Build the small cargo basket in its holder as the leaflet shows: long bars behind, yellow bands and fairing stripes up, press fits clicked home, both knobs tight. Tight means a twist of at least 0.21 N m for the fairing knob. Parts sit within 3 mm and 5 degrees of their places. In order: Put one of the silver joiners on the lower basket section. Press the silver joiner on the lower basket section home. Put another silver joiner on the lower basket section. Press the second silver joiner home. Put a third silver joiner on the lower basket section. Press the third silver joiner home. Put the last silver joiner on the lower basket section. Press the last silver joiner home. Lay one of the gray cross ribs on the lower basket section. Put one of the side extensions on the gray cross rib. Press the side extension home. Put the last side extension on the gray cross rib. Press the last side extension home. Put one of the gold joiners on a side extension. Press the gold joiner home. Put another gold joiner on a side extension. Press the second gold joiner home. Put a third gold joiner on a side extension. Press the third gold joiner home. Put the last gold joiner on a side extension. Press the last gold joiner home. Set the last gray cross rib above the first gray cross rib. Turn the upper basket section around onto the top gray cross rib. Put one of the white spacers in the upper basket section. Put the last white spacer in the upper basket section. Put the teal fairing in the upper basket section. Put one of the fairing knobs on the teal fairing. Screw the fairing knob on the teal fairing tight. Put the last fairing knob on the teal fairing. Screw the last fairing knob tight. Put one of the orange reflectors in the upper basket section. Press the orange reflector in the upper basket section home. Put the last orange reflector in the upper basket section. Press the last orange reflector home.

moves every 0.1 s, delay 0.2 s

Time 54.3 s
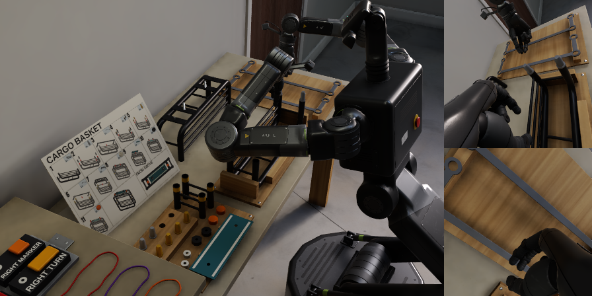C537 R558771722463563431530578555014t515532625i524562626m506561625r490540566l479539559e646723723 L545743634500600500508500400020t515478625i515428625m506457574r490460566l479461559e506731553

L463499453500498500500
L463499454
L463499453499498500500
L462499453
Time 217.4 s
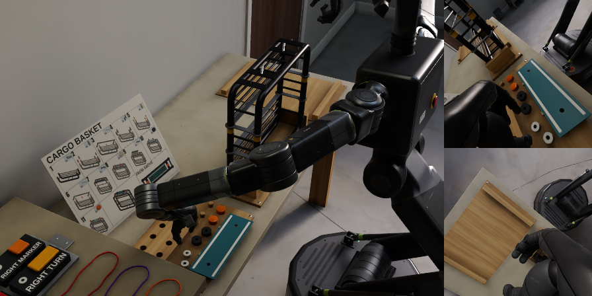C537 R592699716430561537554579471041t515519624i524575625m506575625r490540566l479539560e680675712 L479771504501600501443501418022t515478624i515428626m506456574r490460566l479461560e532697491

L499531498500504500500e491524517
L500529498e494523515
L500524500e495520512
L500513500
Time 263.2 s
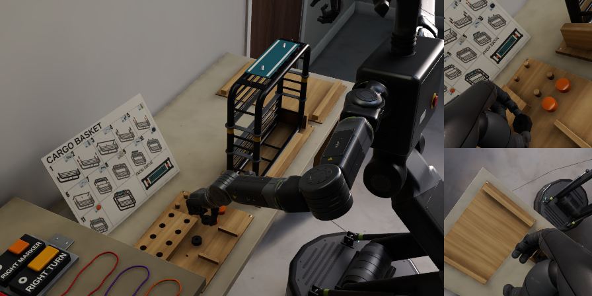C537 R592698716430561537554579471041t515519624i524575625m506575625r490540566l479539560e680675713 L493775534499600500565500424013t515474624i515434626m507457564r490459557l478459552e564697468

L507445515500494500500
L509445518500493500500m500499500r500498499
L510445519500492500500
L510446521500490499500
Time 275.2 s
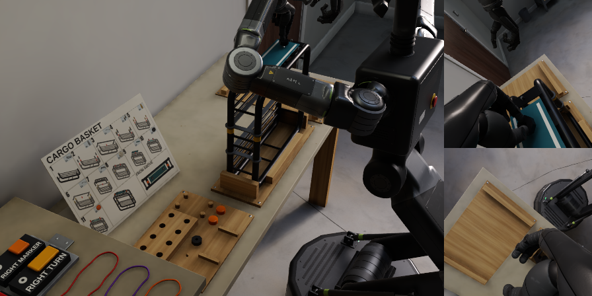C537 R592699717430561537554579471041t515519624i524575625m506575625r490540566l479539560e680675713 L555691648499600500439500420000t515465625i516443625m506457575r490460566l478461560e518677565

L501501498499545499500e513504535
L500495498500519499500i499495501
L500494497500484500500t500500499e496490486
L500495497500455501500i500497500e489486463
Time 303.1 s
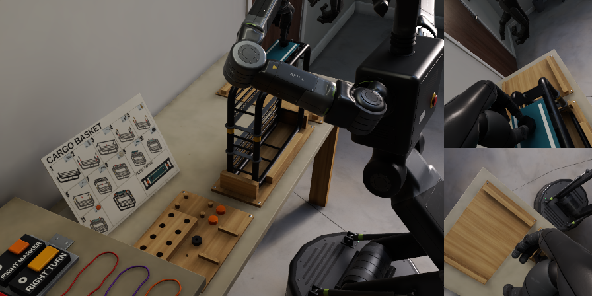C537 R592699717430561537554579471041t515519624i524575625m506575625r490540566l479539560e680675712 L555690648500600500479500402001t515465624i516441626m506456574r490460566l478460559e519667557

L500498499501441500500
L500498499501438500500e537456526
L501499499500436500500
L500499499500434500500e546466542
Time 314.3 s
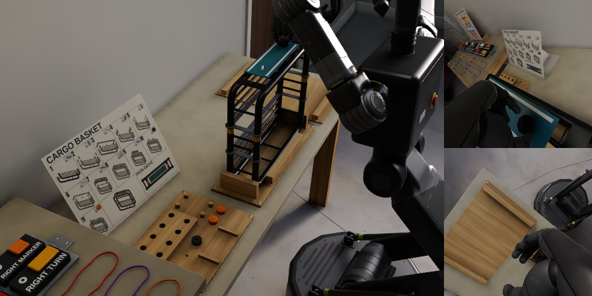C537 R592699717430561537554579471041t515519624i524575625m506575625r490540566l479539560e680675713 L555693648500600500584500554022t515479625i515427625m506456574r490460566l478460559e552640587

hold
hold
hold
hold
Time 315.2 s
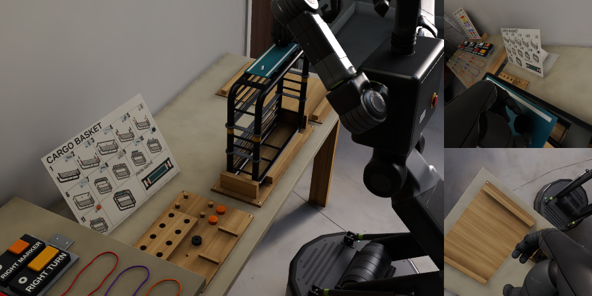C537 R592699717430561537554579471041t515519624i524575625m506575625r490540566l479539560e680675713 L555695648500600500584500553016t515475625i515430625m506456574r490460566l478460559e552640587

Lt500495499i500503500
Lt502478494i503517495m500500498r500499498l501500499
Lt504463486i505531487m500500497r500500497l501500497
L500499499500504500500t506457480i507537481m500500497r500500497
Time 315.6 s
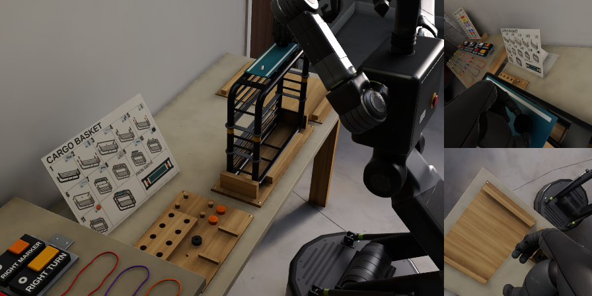C537 R592699717430561537554579471041t515519624i524575625m506575625r490540566l479539560e680675713 L555695648500600500584500553015t515475625i515433626m506456574r490460566l478460559e552640587

L499499498500514500500m500500497r500500497
L499499498500523500500t505459480i506538480m500500497r500500497l500500498
L499499498500528500500m500500497r500500497l500500498e493492482
L499499498500530501500t502459480m500500497r500500497l500499498e496488479
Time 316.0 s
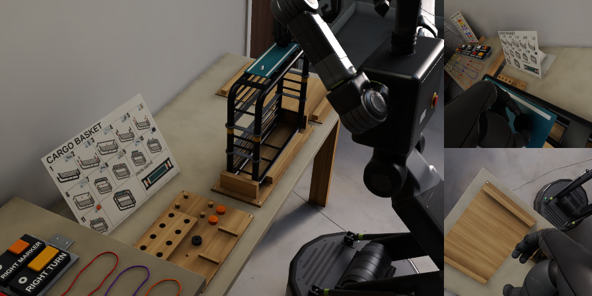C537 R592699717430561537554579471041t515519624i524575625m506575625r490540566l479539560e680675713 L555695648500600500588500547011t516472624i515434625m506456571r490460563l479460557e551640586

L499499498501530501500
L499499498500529500500m500500497r500499497l500499498
L498499499500529500500
L498499499500530500500t498460481m500500497l500499498e484504479
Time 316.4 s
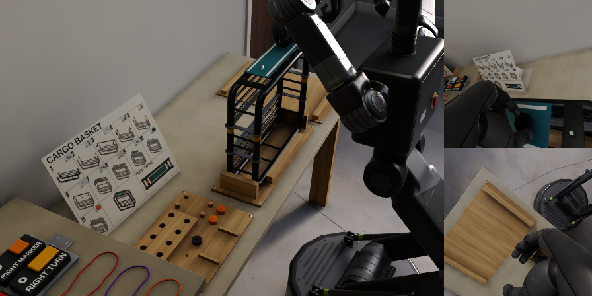C537 R592699717430561537554579471041t515519624i524575625m506575625r490540566l479539560e680675713 L555695647499600500600501505011t520471624i515434625m506456567r490460559l479459554e546637576

L499499499501530500500e480509479
L499499499500530500500t496460481m500499498r500499499l500499498
L498499499500529500500
L499499499500530500500
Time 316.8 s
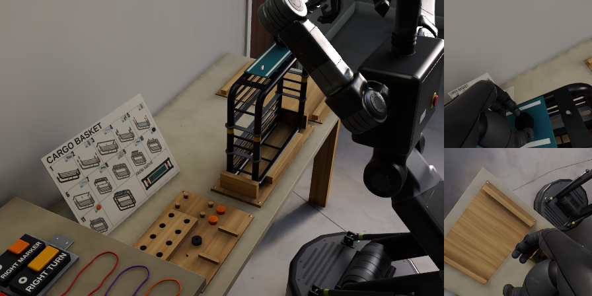C537 R592699717430561537554579471041t515519624i524575625m506575625r490540566l479539560e680675712 L555695647500600500594500466011t522471624i515434625m507456563r490459557l478458552e539640568

L499499500501530500500t493460481i508539480r499498499
L499499500501526500500
L500499500500516500500t490460480
L500499500
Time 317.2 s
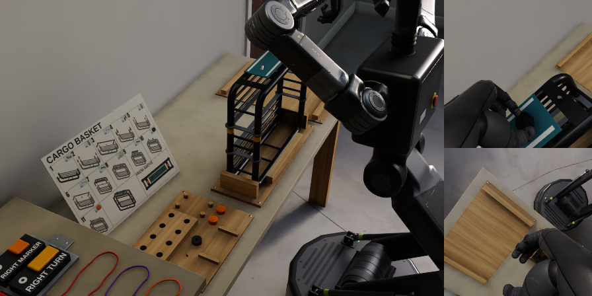C537 R592699717430561537554579471041t515519624i524575625m506575625r490540566l479539560e680675712 L554695647499600500574501433011t524471624i515434625m507455563r490457556l478458550e531646561

hold
L500499500501501499500t488461481i508539479
hold
Lt491464484i506535483
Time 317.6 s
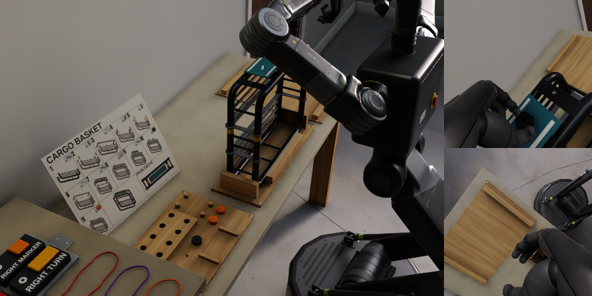C537 R592699717430561537554579471041t515519624i524575625m506575625r490540566l479539560e680675712 L554695647499600500568500427011t525471624i515434625m507455563r490457556l478458550e530647560

Lt495485496i503516495
Lt500501500i500499500
hold
Lt499501500i500498500
Lt499501500i500498500
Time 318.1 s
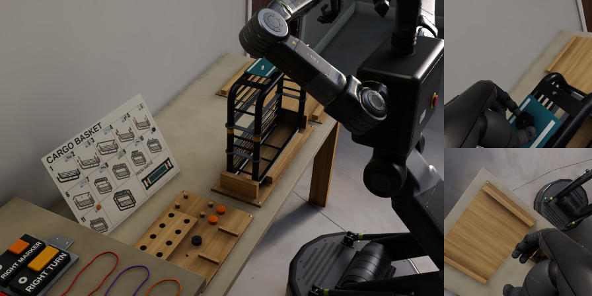C537 R592699717430561537554579471041t515519624i524575625m506575625r490540566l479539560e680675712 L554695647500600500568501427014t526473624i515433625m507455563r490457556l478458550e530647560

Lt498504500i500496500m500500501
Lt494511500i501490500m500501505r500501502l500501501
L500499498t492510500i501492500m500502507r500502506l500501504
Lt493506500i500497500m500502507r500502505l501503507
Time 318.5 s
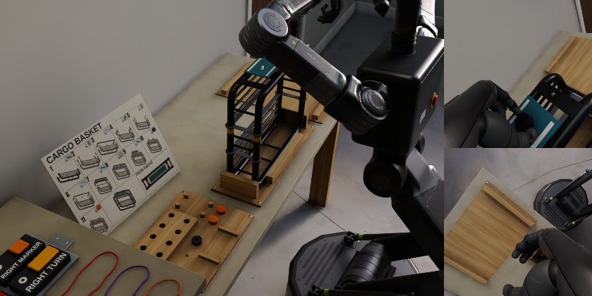C537 R592699717430561537554579471041t515519624i524575625m506575625r490540566l479539560e680675712 L554695648500600500568500426019t525476625i515429625m506455563r490457556l478458550e530647560

L500498498t496501500m500500506r500501507l501501504
L499491497t498499500m500499504
L498482494500501500500t498499500m500499503r500501504l500500502
L491481481500503500500r500500502
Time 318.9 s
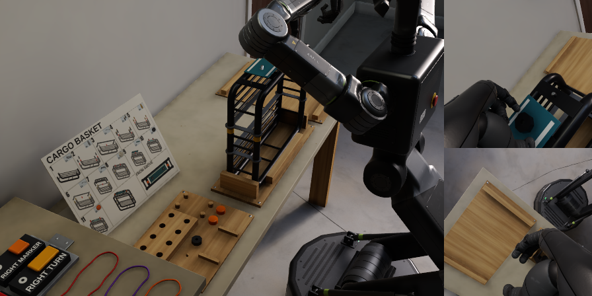C537 R592699717430561537554579471041t515519624i524575625m506575625r490540566l479539560e680675713 L554695647500600500568500426028t517484625i515424625m507457572r490459563l478460556e530647560

L483486466500505500500e491504461
L476492452500506500500l501500501e488511447
L474496447500507500500l501500501e488518442
L473499447500507500500e490524441
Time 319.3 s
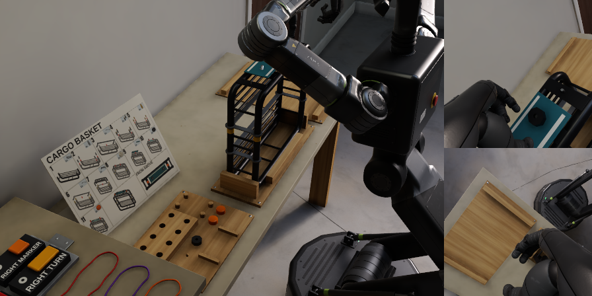C537 R592699717430561537554579471041t515519624i524575625m506575625r490540566l479539560e680675713 L549688639500600500564501423028t515483625i515424625m507457574r490460566l478460558e527649546

L473500447499508500500e495526440
L473500448499508500500e499529441
L473499447499508500500e504530442
L473499447500507500500e508532445
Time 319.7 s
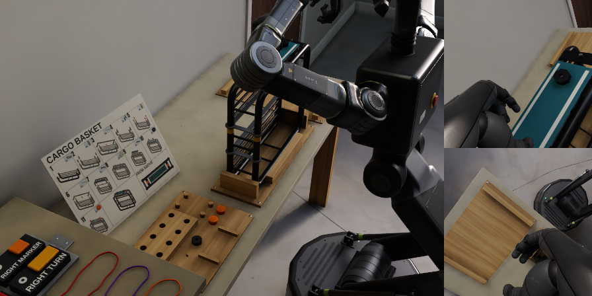C537 R592699717430561537554579471041t515519624i524575625m506575625r490540566l479539560e680675712 L539688618499600500556501417028t515483625i515424625m507457574r490459566l479460559e524659522

L473499447500507500500e513530450
L473500447499508500500e516530453
L473499447499508500500e519528457
L472500447499508500500
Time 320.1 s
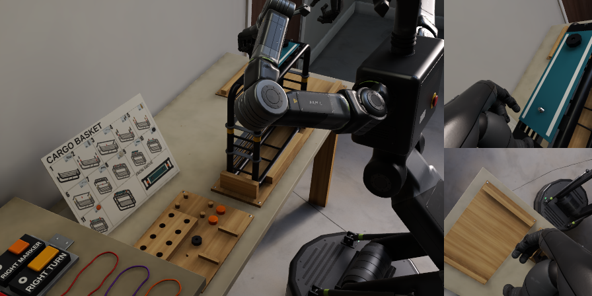C537 R592699717430561537554579471041t515519624i524575625m506575625r490540566l479539560e680675713 L528688597500600501547501412028t515483625i515424625m507457574r490459566l479460559e529671501

L473501448500508500500
L473506449500508500500
L474512450499508500500
L475522454499509500500
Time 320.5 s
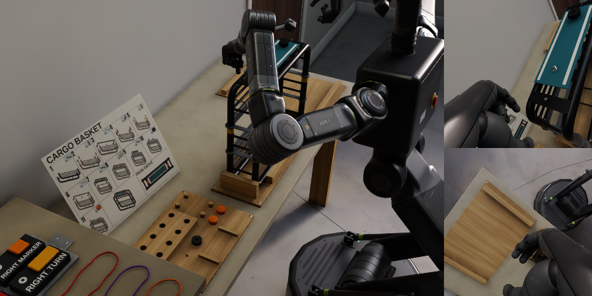C537 R592699717430561537554579471041t515519624i524575625m506575625r490540566l479539560e680675712 L517689577500600501537501407028t515483625i515424625m507457574r490459566l479460559e537682487

L477531458499509500500
L480540465500508500500
L482546470500508500500
L484549473500508500500
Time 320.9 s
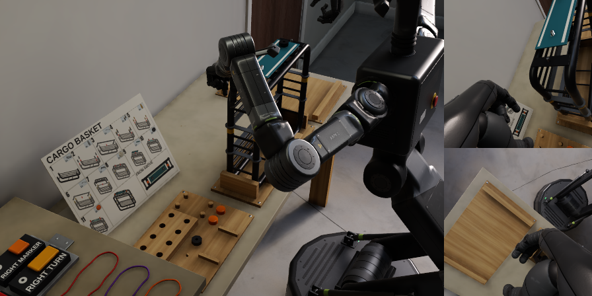C537 R592699717430561537554579471041t515519624i524575625m506575625r490540566l479539560e680675713 L507698559500600500526500403028t515483625i515424625m507457574r490459566l479460559e546691478

L485550474499508500500
L485550475499508501500e515509490
Re499502501 L485551475500508501500e512509493
L485550475500507500500
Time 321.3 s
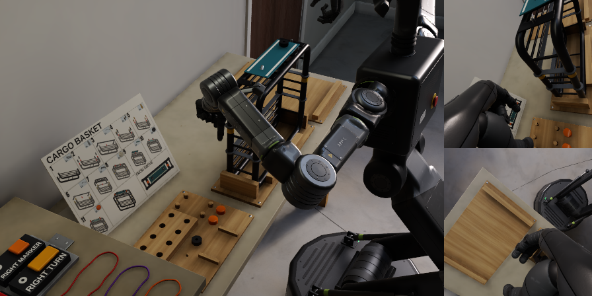C537 R592698717430561537554579471041t515519624i524575625m506575625r490540566l479539560e680675713 L500718548500600500515500401028t515483625i515424625m507457574r490459566l479460559e554695473

L485548476500507500500
L486550475500508500500
L486550475500508501500
L486550476500507501500
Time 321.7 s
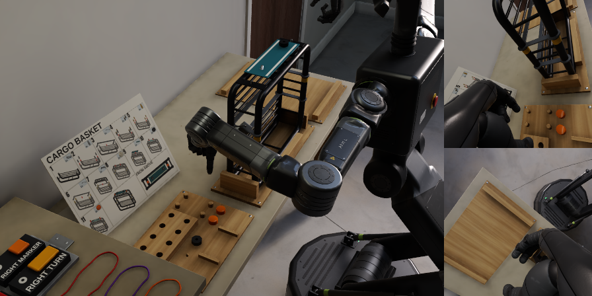C537 R592698716430561537554579471041t515519624i524575625m506575625r490540566l479539560e680675713 L495736539500600500506500400028t515483625i515424625m507457574r490459566l479460559e556697472

L486550478500505500500
L489547482500504500500
L492544486499503501500
L495538491499503501500
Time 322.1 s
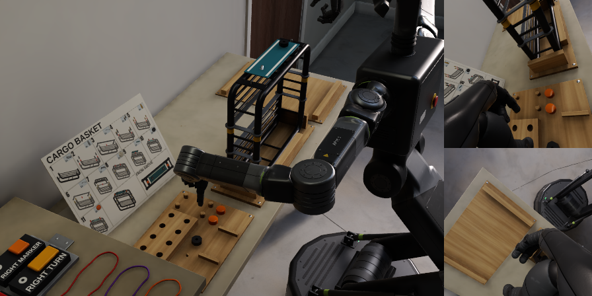C537 R592698716430561537554579471041t515519624i524575625m506575625r490540566l479539560e680675713 L489759528501600501496501400028t515483625i515424625m507457574r490459566l479460559e552696474

L496534495
L497532497500502500500
L499532498500502500500
L500529499500502501500
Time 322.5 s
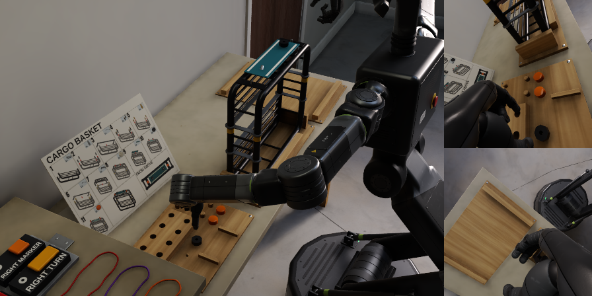C537 R592698716430561537554579471041t515519624i524575625m506575625r490540566l479539560e680675713 L486774525500600500493500400028t515483625i515424625m507457574r490459566l479460559e546696478

L500526500
L500516501
hold
L500500500500500500500
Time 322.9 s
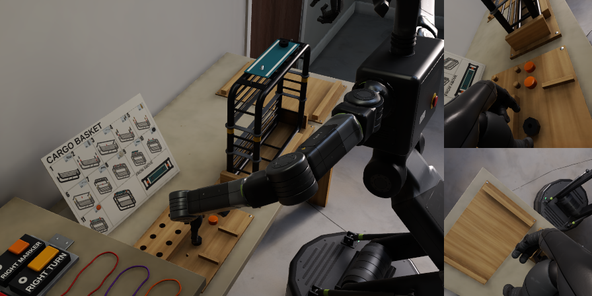C537 R592698717430561537554579471041t515519624i524575625m506575625r490540566l479539560e680675713 L486785524500600500491500400028t515483625i515424625m507457574r490459566l479460559e543697480

hold
hold
L501509501t500495500i500505500
L501518502
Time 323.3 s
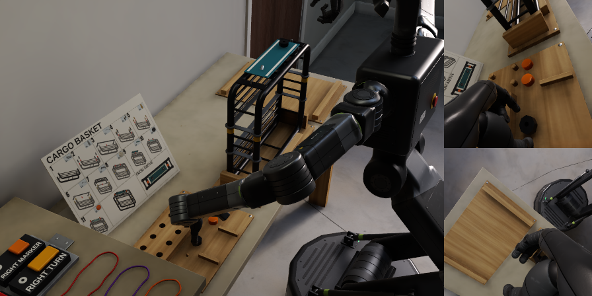C537 R592698717430561537554579471041t515519624i524575625m506575625r490540566l479539560e680675713 L486787524500600500491500400028t515483625i515424625m507457574r490459566l479460559e542697481

L501516502t500495500i500506500
L500506501t500495500i500506500
Lt500496500i500506500
Lt500495500i500506500
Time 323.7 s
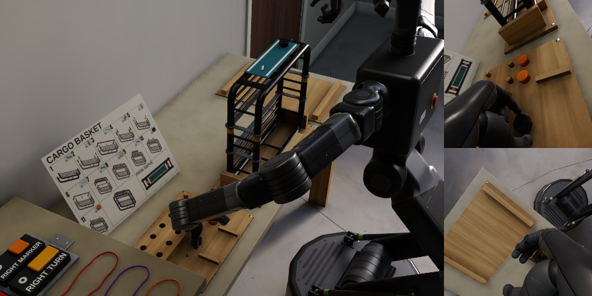C537 R592699717430561537554579471041t515519624i524575625m506575625r490540566l479539560e680675713 L486792524500600500491500400020t515478625i515429626m507457574r490459566l479460559e539699483

Lt500495500i501506500
Lt500496499i501504499
Lt500492498i501508498m500500498r500500498l500500499
Lt501488497i502512496m500500497r500500497l500500497
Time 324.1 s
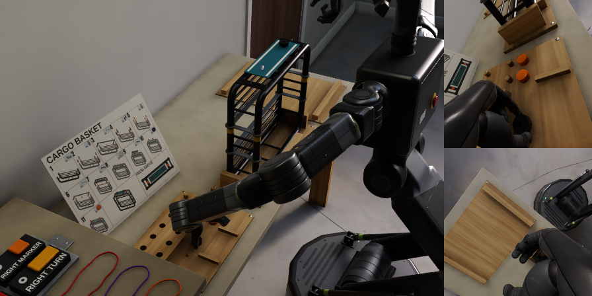C537 R592698717430561537554579471041t515519624i524575625m506575625r490540566l479539560e680675713 L486792524500600500491500400015t515475625i515434626m507457574r490459566l479460559e540699483

Lm500500497
L500497501t501487497i501513497m500500497r500500497l501499498
L500489501i501512497m500500497r500500497l501499498
L500478501m500500497l501499498
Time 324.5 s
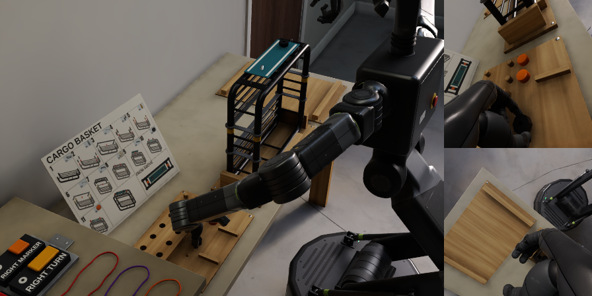C537 R592699717430561537554579471041t515519624i524575625m506575625r490540566l479539560e680675713 L486792524500600500491500400014t515474625i516435625m507456571r490460563l479460556e540699483

L501464500500497500500m500500497r500500497l500500498
L502454502500494500500
L503448504500491500500m500500497r500499497l500500498
L505446507500490500500
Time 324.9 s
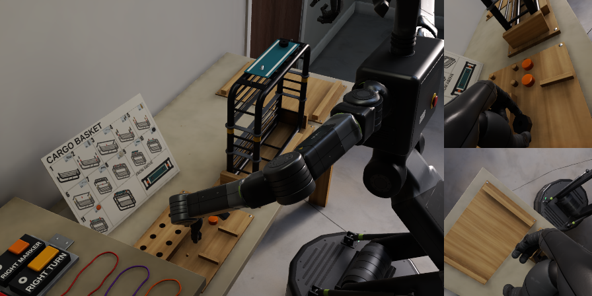C537 R592699717430561537554579471041t515519624i524575625m506575625r490540566l479539560e680675713 L486785525500600500492500400014t515474625i515435626m507456568r490460560l479459554e543697480

L507445512500489499500m500500497r500499498l500499498
L509446516500488499500
L511448520500486499500
L513450521500484500500m500499499r500499499
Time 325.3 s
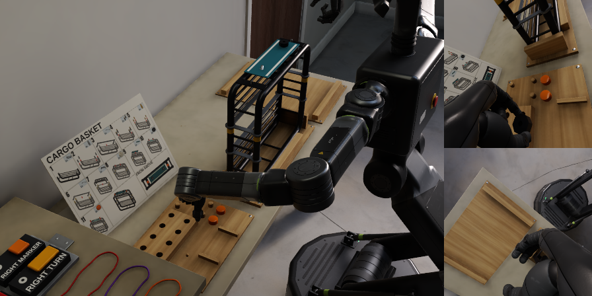C537 R592698716430561537554579471041t515519624i524575625m506575625r490540566l479539560e680675713 L488761528500600500507500400014t515474625i515435626m507456564r490459557l478459552e555695472

L514454522500482500500
L513457522500480499500e510503495
L512457522500479499500
L512456522500479500500
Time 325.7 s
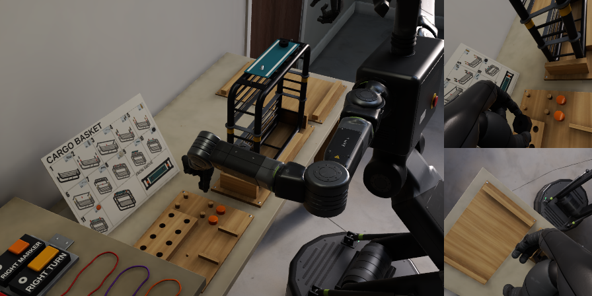C537 R592698716430561537554579471041t515519624i524575625m506575625r490540566l479539560e680675713 L493742536499600500529500404014t515474625i515435626m507455563r490458556l478458551e562695468

L512458521500480500500
L513458521501480499500
L513457522501480499500
L512457522500479499500
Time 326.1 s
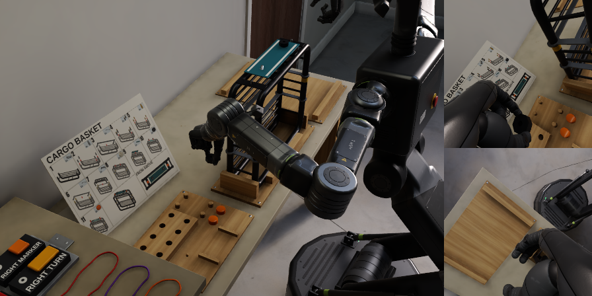C537 R592698717430561537554579471041t515519624i524575625m506575625r490540566l479539560e680675713 L498725544499600500554500416014t515474625i515435626m507455563r490458556l478458551e561695469

L512457522500479500500
L512457522500479500500
L513459523500480500500
L513462524500480499500
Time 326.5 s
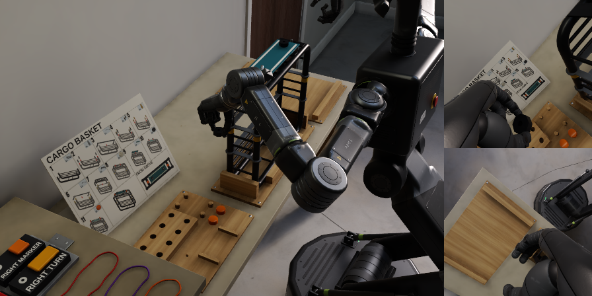C537 R592698716430561537554579471041t515519624i524575625m506575625r490540566l479539560e680675713 L503711551500600500573500432014t515474625i515435626m507455563r490458556l478458551e555694472

L514467526500480499500e462481533
L515471529500479499500e463475537
L517477532500479500500e465472541
L519483535499480500500e469468544
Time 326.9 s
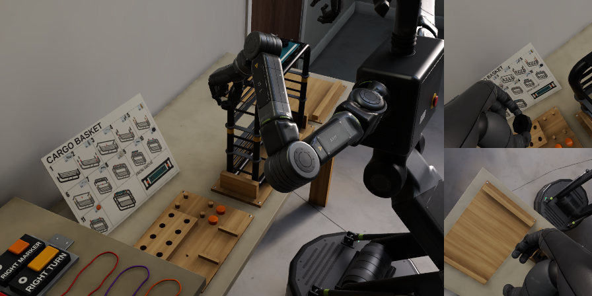C537 R592698717430561537554579471041t515519624i524575625m506575625r490540566l479539560e680675713 L508696560500600500589500455014t515474625i515435626m507455563r490458556l478458551e541688482

L521488538500480500500e475462548
L521492540500480499500e482457548
L522496541500480499500e490453547
L522499543500479500500e497449551
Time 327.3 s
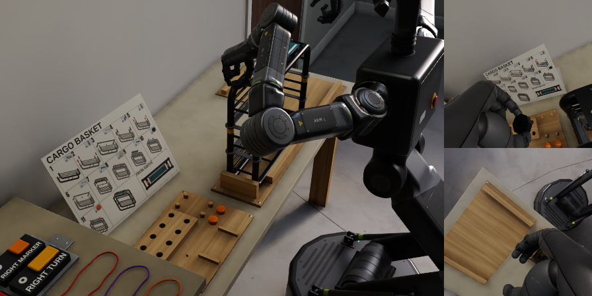C537 R592699717430561537554579471041t515519624i524575625m506575625r490540566l479539560e680675713 L517688576499600500599501485014t515474625i515435626m507455563r490458556l478458551e527671504

L523500543500479500500e503449553
L523500543500480500500e511449554
L524501544501482500500e519450553
L522503542501485500500e525454550
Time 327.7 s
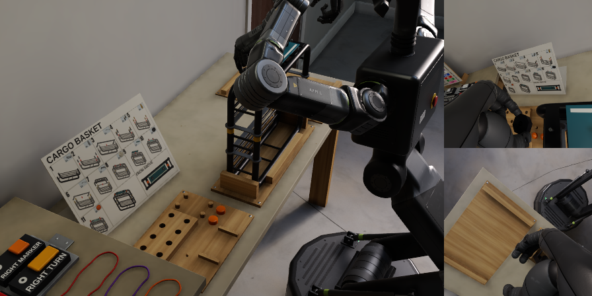C537 R592699717430561537554579471041t515519624i524575625m506575625r490540566l479539560e680675713 L524688590500600500600500509014t515474625i515435626m507455563r490458556l478458551e527656519

L518505534501490500500e524465540
L513506524500494500500e520475529
L507505512500497499500e511488516
hold
